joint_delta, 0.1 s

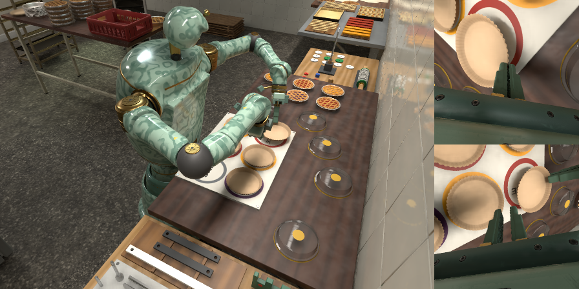R joints 105 27 -88 111 -103 73 -118, 447 32 128, 1 51 -86, -2 86 51, 13. L joints 97 74 -92 124 -102 68 -134, 447 237 54, 17 -47 -87, -28 82 -49, 2. Torso joints 245. Base. Camera 659 -783 790, -33 67 -66, 90 45 0

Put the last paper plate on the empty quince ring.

R501500500500500501500500 L524496460509517487475503 B500500500
